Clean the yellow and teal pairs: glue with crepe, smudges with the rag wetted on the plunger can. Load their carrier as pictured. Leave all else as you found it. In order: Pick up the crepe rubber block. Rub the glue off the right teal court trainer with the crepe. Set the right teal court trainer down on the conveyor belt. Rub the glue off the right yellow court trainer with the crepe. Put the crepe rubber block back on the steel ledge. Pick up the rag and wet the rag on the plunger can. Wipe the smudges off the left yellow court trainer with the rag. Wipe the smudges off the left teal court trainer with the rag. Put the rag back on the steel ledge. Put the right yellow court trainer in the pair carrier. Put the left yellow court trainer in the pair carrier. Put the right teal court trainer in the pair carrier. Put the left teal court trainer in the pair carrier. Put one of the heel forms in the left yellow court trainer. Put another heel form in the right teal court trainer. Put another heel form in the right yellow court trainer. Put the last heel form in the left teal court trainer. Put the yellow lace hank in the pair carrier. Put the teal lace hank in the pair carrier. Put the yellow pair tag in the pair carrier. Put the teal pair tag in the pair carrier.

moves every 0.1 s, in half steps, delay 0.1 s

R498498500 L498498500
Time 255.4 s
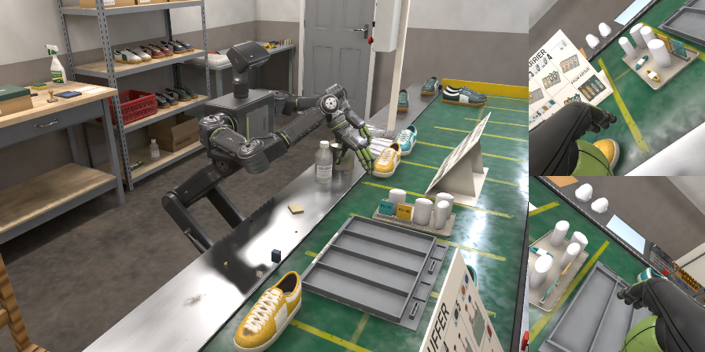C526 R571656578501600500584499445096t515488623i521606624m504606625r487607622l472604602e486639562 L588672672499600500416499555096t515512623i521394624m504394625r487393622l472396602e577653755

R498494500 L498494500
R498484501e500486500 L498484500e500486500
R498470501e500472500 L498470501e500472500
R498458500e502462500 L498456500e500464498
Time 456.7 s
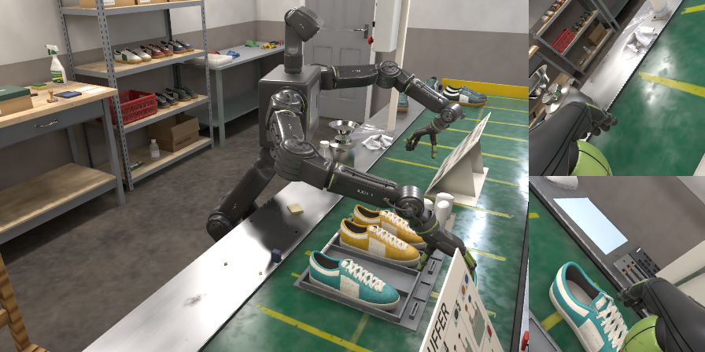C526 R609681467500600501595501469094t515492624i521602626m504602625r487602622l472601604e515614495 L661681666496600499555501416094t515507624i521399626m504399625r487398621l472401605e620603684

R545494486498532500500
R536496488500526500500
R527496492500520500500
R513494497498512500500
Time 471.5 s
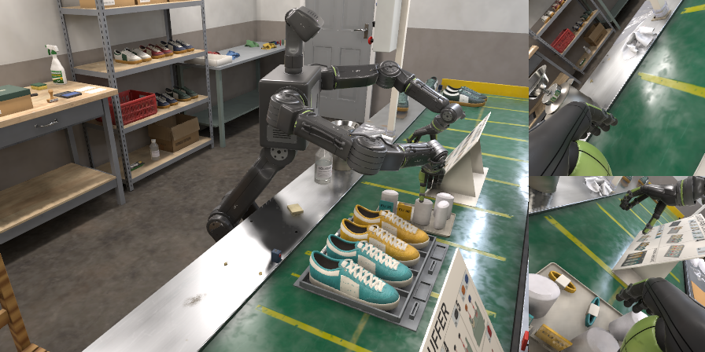C526 R634685581500600501543499590096t515491624i522603625m505602625r488585621l474591608e563621517 L661681666496600499555501417094t515507624i521399626m504399625r487398621l472401605e620603684

Rm501503500r502466453l504456453
Rr501490470l501484459
Rl499500478
Rt500499500r500500498l500500495
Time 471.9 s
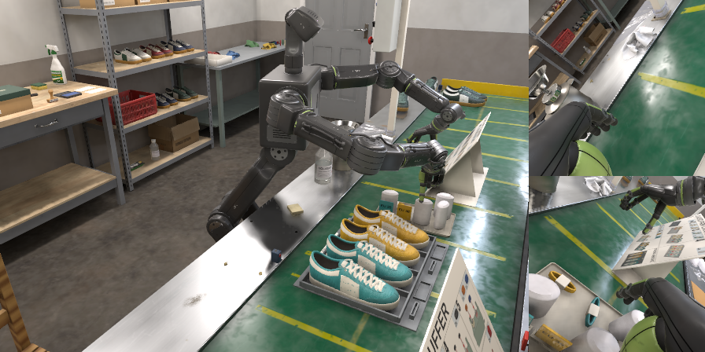C526 R634685581500600501543499590096t515488623i523606624m506606625r490540571l478538565e563621517 L661681666496600499555501417094t515507624i521399626m504399625r487398621l472401605e620603684

Rt500507501i500492501m500492500r500500495l501500496
Rt500512501i500488501m500488500
Rt500514501i500486501m500489500
Ri500488500m500488500
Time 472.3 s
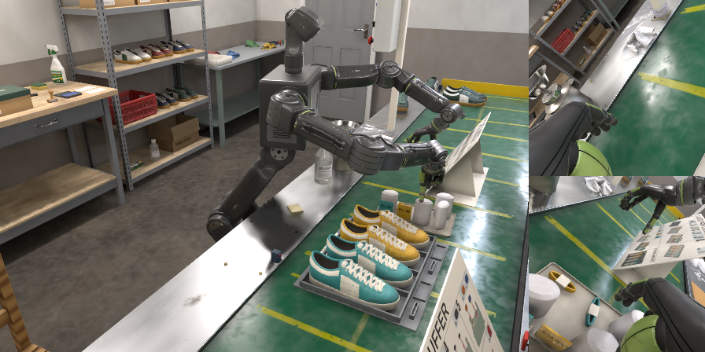C526 R634685581500600501543499590085t515496624i523596625m506597625r490540566l479539559e563621517 L661681666496600499555501417094t515507624i521399626m504399625r487398621l472401605e620603684

Ri500488500m500488500
Rt500504499i500496500m500489500
Rt500509500i500496500m500495500
Rt500506500i500497500m500498499
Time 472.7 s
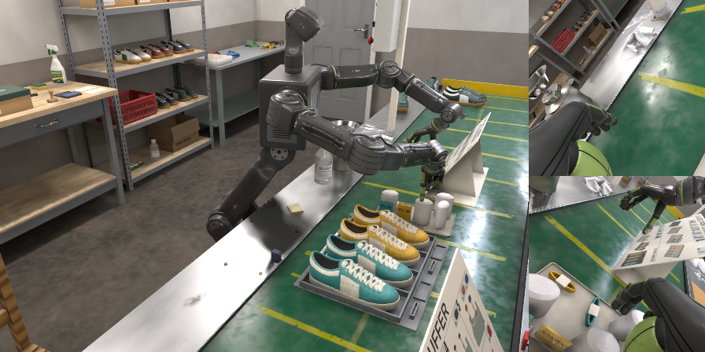C526 R634685581500600501543499590063t515505625i523584626m506583626r490540566l479539559e563621517 L661681666496600499555501417094t515507624i521399626m504399625r487398621l472401605e620603684

Rt500499500i500499500m500499500
Rt500502500i500499500
Rt501515498i500493499m500493499r500500498l500501499
Rt500499500i500499500m501500500r500500499l501500500
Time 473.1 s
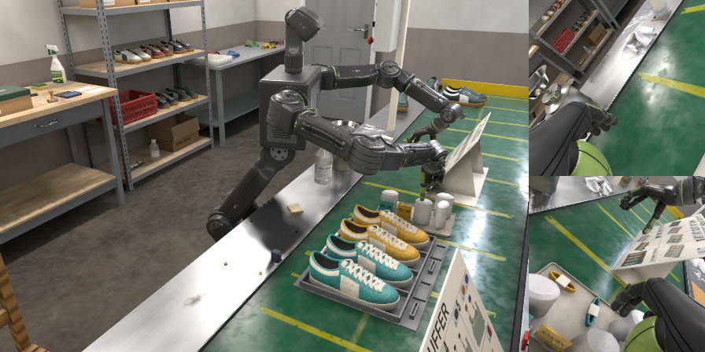C526 R634685581500600501543499590051t515513625i523580625m506580625r490540566l478539559e563621517 L661681666496600499555501417094t515507624i521399626m504399625r487398621l472401605e620603684

Rt500499500r500500501l500500501
Rt499495500r500500501
Rm500501500
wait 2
R493508488498502500500
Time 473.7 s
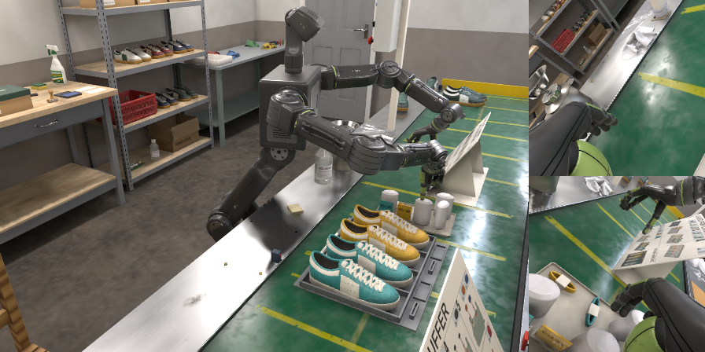C526 R634685581500600501543499590054t515512624i523581626m507581625r490540566l478539560e563621517 L661681666496600499555501417094t515507624i521399626m504399625r487398621l472401605e620603684

R489520477496504499500
R492532482498504500500
R495534495
R498522500
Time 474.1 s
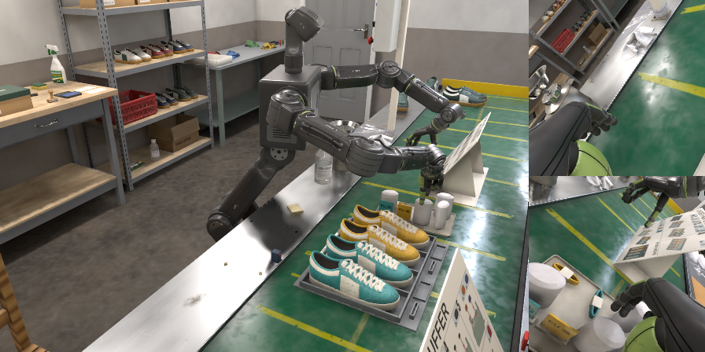C526 R632690577500600500545500589054t515512624i523581626m507581625r490540566l478539560e561624517 L661681666496600499555501417094t515507624i521399626m504399625r487398621l472401605e620603684

R498506501
hold
hold
Rt500506500i500494500m500494500
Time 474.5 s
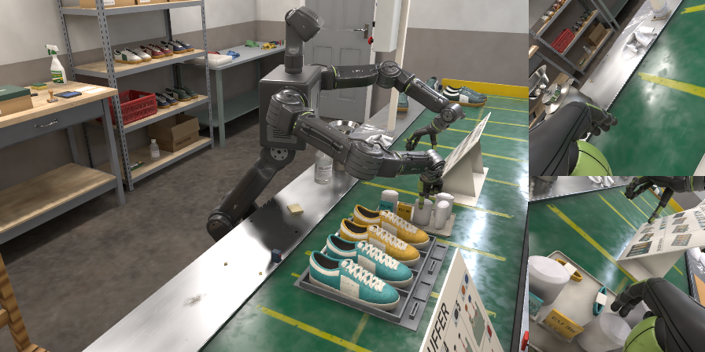C526 R632692577500600500545500589054t515512624i523581626m507581625r490540566l478539560e561624517 L661681666496600499555501417094t515507624i521399626m504399625r487398621l472401605e620603684

Rt500512500i500488500m500488500
Rt500512500i500488500m500488500
Rt500509500i500494500m500495500
Rt500499500i500496500m500499500
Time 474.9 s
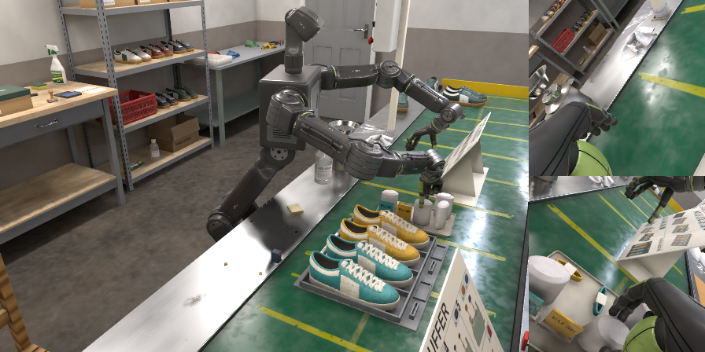C526 R632692577500600500545500589032t515522624i523570626m507570626r490540566l478539560e561624517 L661681666496600499555501417094t515507624i521399626m504399625r487398621l472401605e620603684

Rt501513497i499492498m499493497r500500499l501500499
Rt503528491i499485495m499485494r500500497l501500497
Rt504536486i498483494m499483493
Rt504533488i498485495m500485495r500500497l501501497
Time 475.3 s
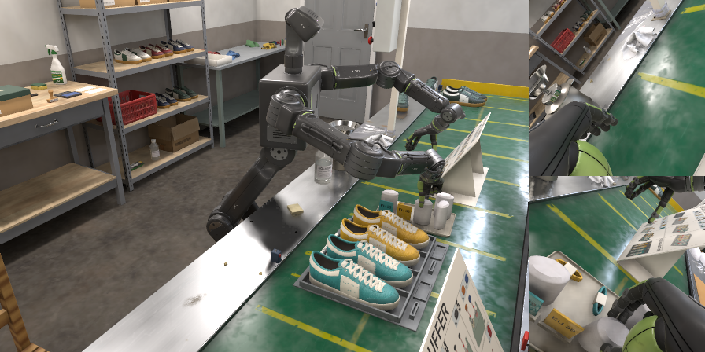C526 R632692577500600500545500589028t515524624i524567625m506568624r490540564l479539558e561624517 L661681666496600499555501417094t515507624i521399626m504399625r487398621l472401605e620603684

Rt503532489i498484495m500485495r500500497l501501497
Rt503529490i498485496
Rt502525492i499487497m499487496r500500497l500500498
Rt502520494i499490497m499490497l500500498
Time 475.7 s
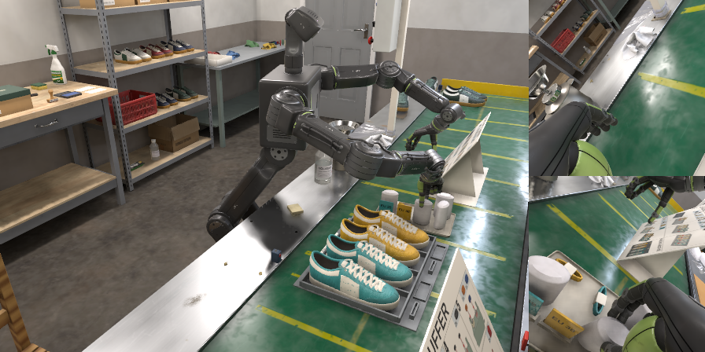C526 R632692577500600500545500589027t515525624i524567625m507568625r490540561l479540554e561624517 L661681666496600499555501417094t515507624i521399626m504399625r487398621l472401605e620603684

R498494500t501514497i499492498m499493498r500501497l500500498
R498470500t501511497i499494498m500494498r500501497l500501498
R498442501t501509498i499495499m500495499e505468495
R498414501t501509498i499496499m500496499r500501498l500501499e502450490
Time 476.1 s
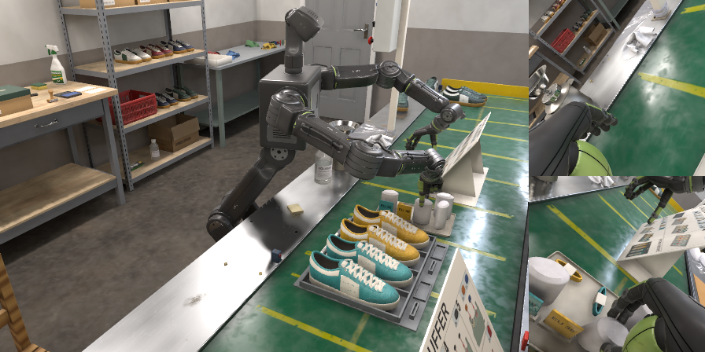C526 R633688577500600500545500589029t515524624i524567625m506568625r490541557l478541552e561621516 L661681666496600499555501417094t515507624i521399626m504399625r487398621l472401605e620603684

R490400500t501513497i499494498m500494498l500501499
R470400495t501516496i499492498m500492497r500502499
R445414491500502502500t501518496
R419442485t502520495i499491498m499491497
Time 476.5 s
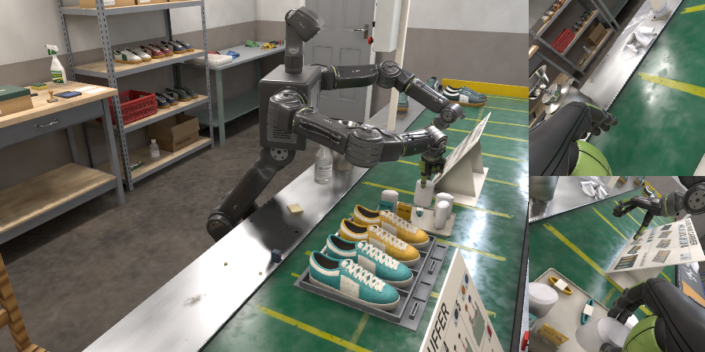C526 R629668577501600500546500589028t515524624i524567625m507568625r490542556l478542551e556611510 L661681666496600499555501417094t515507624i521399626m504399625r487398621l472401605e620603684

R401472482500504500500
R391490482e417486453
R389496481500504502500t501517495
R391496484
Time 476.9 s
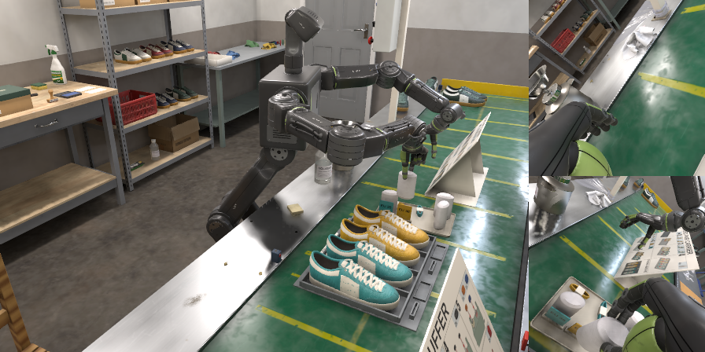C526 R608662572501600499548500588028t515524624i524567625m506568625r490543556l478542551e539607500 L661681666496600499555501417094t515507624i521399626m504399625r487398621l472401605e620603685

R392496488501502502500t501516496i499492498m500492498
R392500488501504502500
R400506488
R433522494
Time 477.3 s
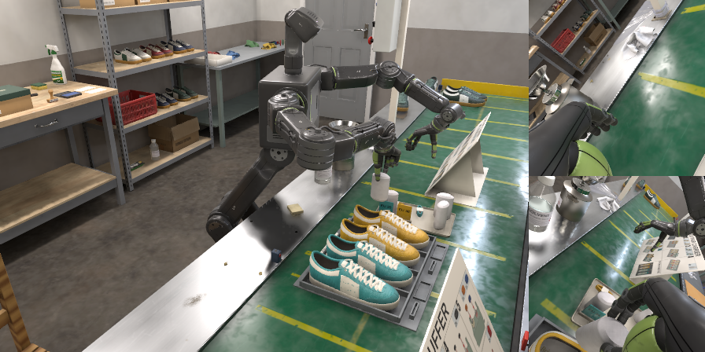C526 R585662569500600500551500586028t515524624i524567625m506568626r490543556l478542551e517608495 L661681666496600499555501417094t515507624i521399626m504399625r487398621l472401605e620603684

R469536499
R492528500t501515496m500493497
Ri499493498
R500500502
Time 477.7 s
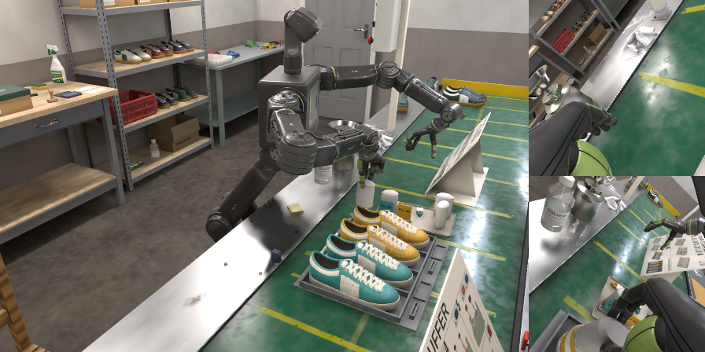C526 R579668568500600500551500586028t515524624i524567625m506568625r490543556l478542551e514610495 L661681666496600499555501417094t515507624i521399626m504399625r487398621l472401605e620603684

hold
R500500502498502500500t501518496i499491498m500492498
R510516502494502501500t501519495m500491497e526494502 L498498501
R518538502489502503500e544502504
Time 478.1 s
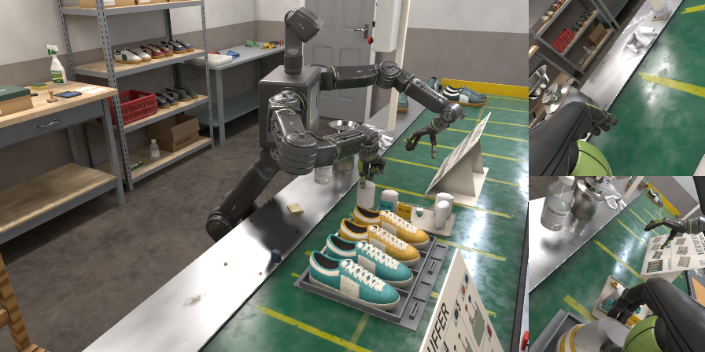C526 R579669568500600499552501586028t515524624i524567625m507568625r490543556l478542551e516609495 L661681666496600499555501417094t515507624i521399626m504399625r487398621l472401605e620603684

R516558502489500503500t502517496
R506570501t502516496i498492498m499492497
R500562500t502515497
R498550500i499493498m500493498
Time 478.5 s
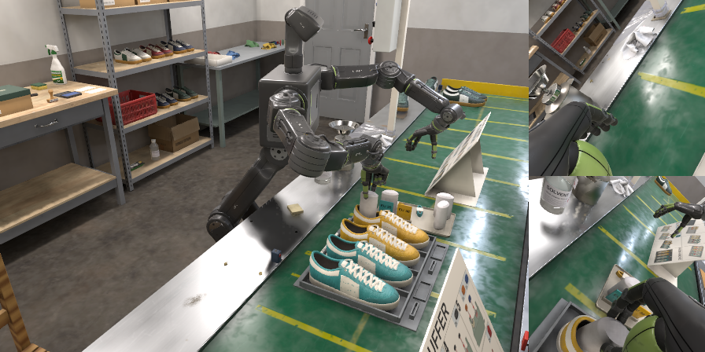C526 R582682568497600493551507585028t515524624i524567625m506568625r490543556l478542551e523614496 L661682666496600499555501416094t515507624i521399626m504399625r487398621l472401605e620603684

R498536501
R498526501i499493498
R498514501t501514497
Rt501513497i499494499m499494498
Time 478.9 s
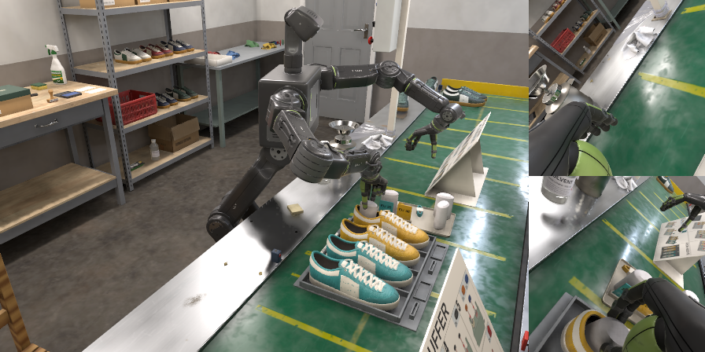C526 R582689568498600493551507586028t516524624i523566625m507568625r490543556l478542551e524616497 L661681666496600499555501417094t515507624i521399626m504399625r487398621l472401605e620603684

Ri499495499
hold
R498498501
hold
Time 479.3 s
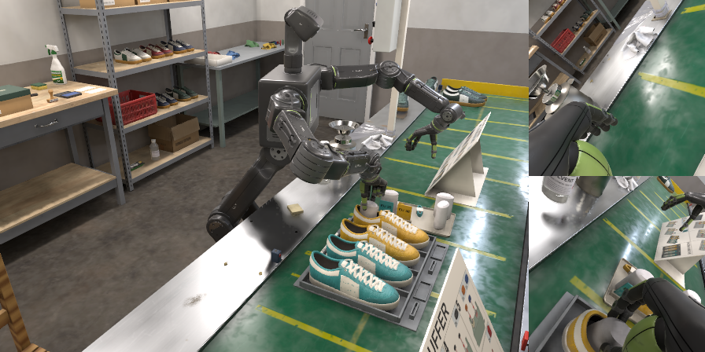C526 R582689568498600493551507586028t515524624i523566625m506568625r490543556l478542551e524616497 L661681666496600499555501417094t515507624i521399626m504399625r487398621l472401605e620603684

hold
hold
R498498501
Rt500514496
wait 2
Rt500513497
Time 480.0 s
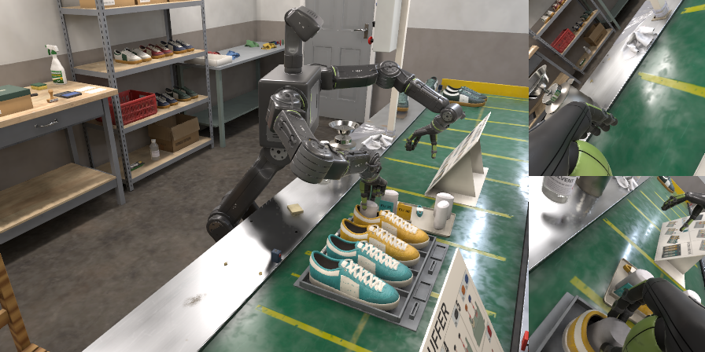C526 R582689568498600493551507586028t515524624i523566625m506568625r490543556l478542551e524616497 L661681666496600499555501417094t515507624i521399626m504399625r487398621l472401605e620603684

R498500500t500506499i500497499m500497499
R499502498t500499500i500501500m500501500
Rt500498500i500503500m500502500
Rt500496500i500505500m500504500
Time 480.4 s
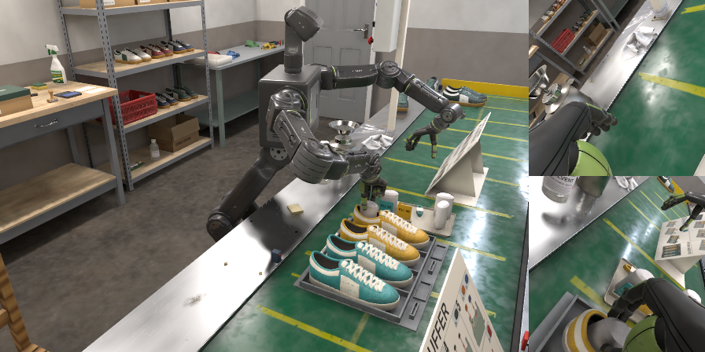C526 R582689568498600493551507586032t515522624i523568625m506570625r490543556l478542551e523616497 L661681666496600499555501417094t515507624i521399626m504399625r487398621l472401605e620603684

Rt500489500i500514500m500512500r500499502l500499502
Ri500512500r500499504l500499503
Rt500494500m500507500r500497505l501497504
Rr500499506l501499505
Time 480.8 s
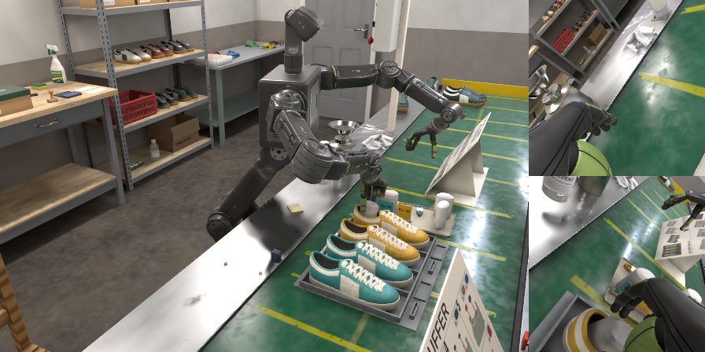C526 R582689568498600493551507586054t515512624i523581625m506581625r490541560l478540554e523616497 L661681666496600499555501417094t515507624i521399626m504399625r487398621l472401605e620603684

hold
Rr500501503l500500503
Rr500500502
Ri501500500l500500502
R500496502r500499501
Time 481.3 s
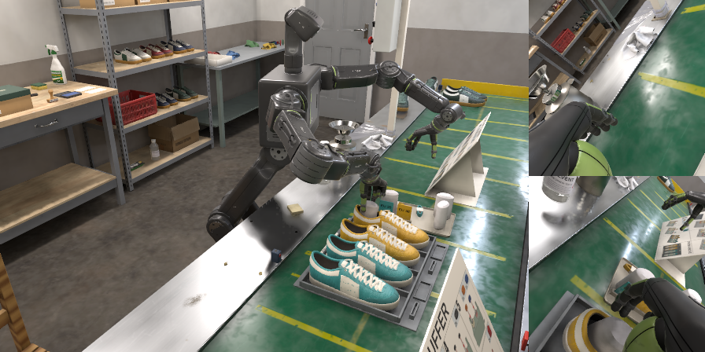C526 R582689568498600493551507586054t515512624i523581625m506581625r490541565l478539559e523616497 L661681666496600499555501417094t515507624i521399626m504399625r487398621l472401605e620603684

hold
R501482502500504500500r500500501
R506460501502508500500
R518454500503516503500
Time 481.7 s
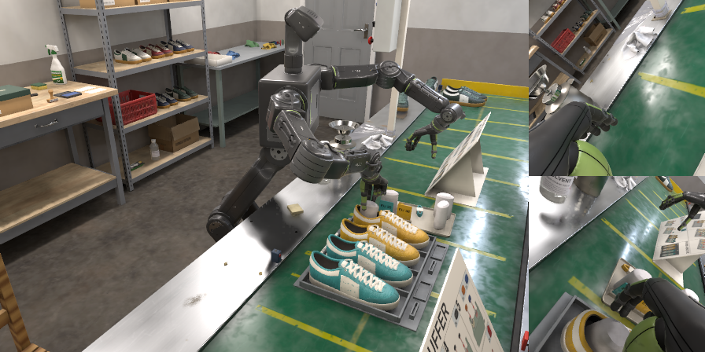C526 R583685568498600494554507584054t515512624i524581625m506581625r490540566l478540559e523615496 L661681666496600499555501417094t515507624i521399626m504399625r487398621l472401605e620603684

R533464502505526505500
R542474504505532505500
R545480503505536505500
R543482502507536506500
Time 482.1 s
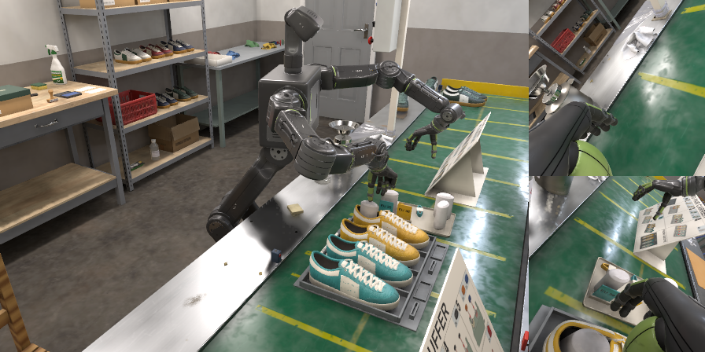C526 R591679568493600498571506570054t515512624i524581625m506581625r490540566l478540560e527614497 L661681666496600499555501417094t515507624i521399626m504399625r487398621l472401605e620603684

R543480502507536504500
R543482502508536502500
R543482500508536502500
R543484502507536504500
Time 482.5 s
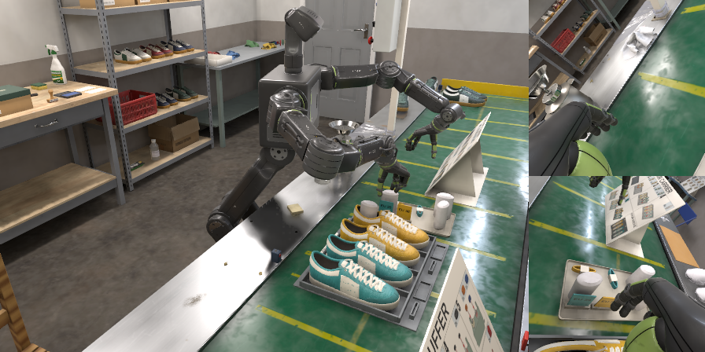C526 R601676569491599506587505548054t515512624i524581625m506581625r490540566l478540560e532615498 L661681666496600499555501417094t515507624i521399626m504399625r487398621l472401605e620603684

R543486502506536501500e531498509
R541490502506534501500
R541492502508534500500
R541496502508536500500
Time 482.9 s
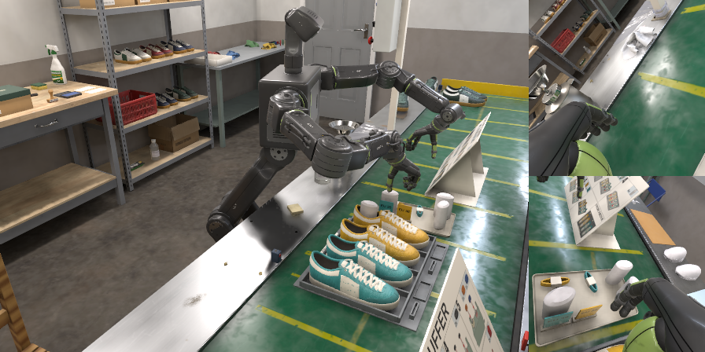C526 R610674569493599514597504524054t515512624i524581625m506581625r490540566l478540560e538615500 L661681666496600499555501417094t515507624i521399626m504399625r487398621l472401605e620603684

R541496502508536500500
R541498500508536500500
R541502502508536500500
R541504502507536498500
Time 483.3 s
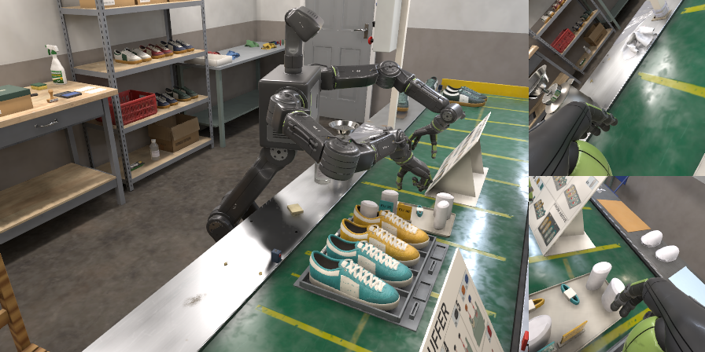C526 R620674570497598522600503497054t515512624i524581625m506581625r490540566l478540560e544618503 L661681666496600499555501417094t515507624i521399626m504399625r487398621l472401605e620603684

R541508502507536498500
R541510502507536498500
R538512503507536498500e534514523
R538512503507536496500e533516524
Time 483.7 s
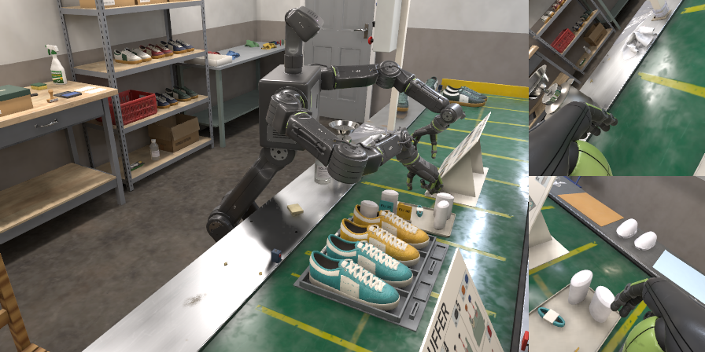C526 R629676570506596526596503471054t515512624i524581625m506581625r490540566l478540560e550622508 L661681666496600499555501417094t515507624i521399626m504399625r487398621l472401605e620603684

R541514502505536495500
R538516503505536495500
R538516503505536495500
R538514503505536495500
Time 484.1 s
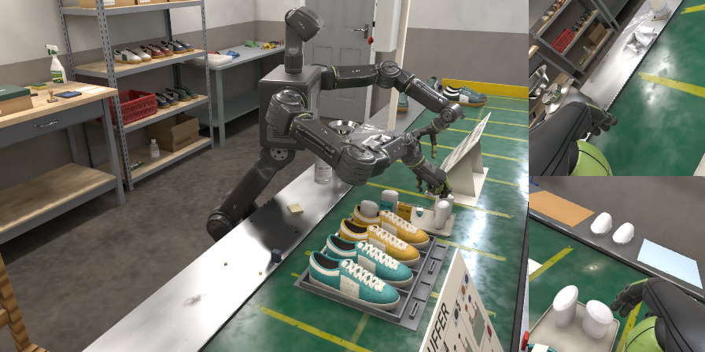C526 R639680571516595528584501446054t515512624i524581625m506581625r490540566l478540560e557627514 L661681666496600499555501417094t515507624i521399626m504399625r487398621l472401605e620603684

R538516503505534495500
R533512502503530495500
R524510502503524495500
R514504501501514496500
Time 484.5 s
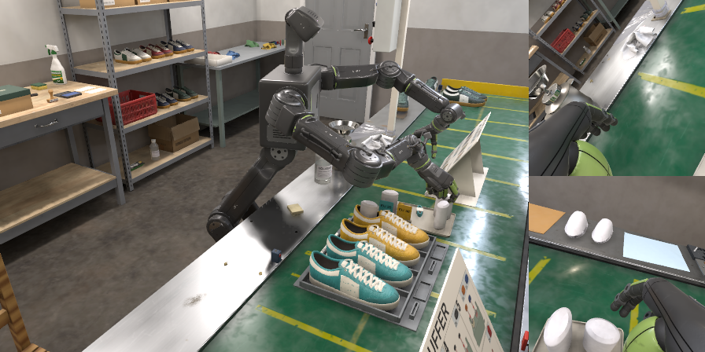C526 R646683571526593526570500429054t515512624i524581625m506581625r490540566l478540560e562632521 L661681666496600499555501417094t515507624i521399626m504399625r487398621l472401605e620603684

hold
hold
R498500500
R503516503500494500500
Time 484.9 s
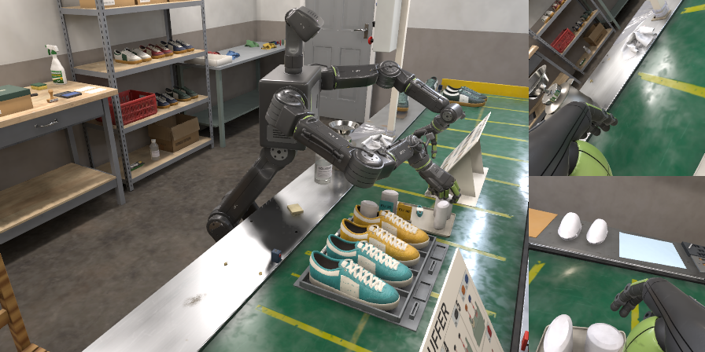C526 R647683571527593525569500427054t515512624i524581625m506581625r490540566l478540560e563633522 L661681666496600499555501417094t515507624i521399626m504399625r487398621l472401605e620603684

R505534505500488500500e499508504
R503546503e499514506
R500544500e498518508
R498528501
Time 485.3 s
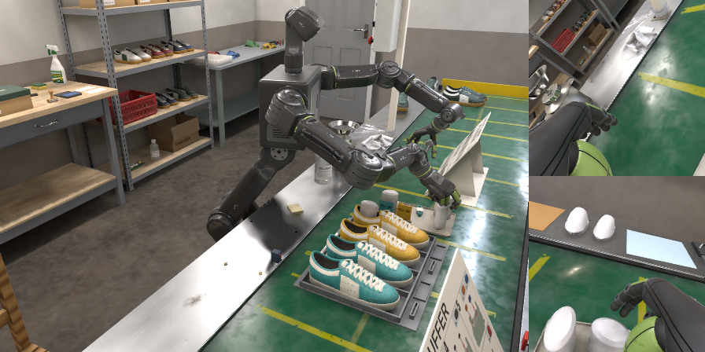C526 R648692572525593527573500431054t515512624i524581625m506581625r490540566l478540560e563636523 L661682666496600499555501416094t515507624i521399626m504399625r487398621l472401605e620603684

R498506501
hold
hold
Rt500506500i500494500m500494500
Rt500512500i500488500m500488500
